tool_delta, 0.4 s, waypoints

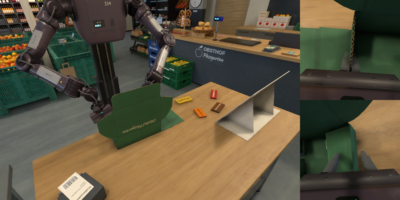R -232 563 638, 36 91 -19, -85 24 -46, 56. L -1 625 754, 16 94 -29, -88 0 -47, 2. Base. Camera 1427, -2 53 85, 100 5 0

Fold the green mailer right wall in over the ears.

R490507526487500495499 L499500504500501500498 B500500500
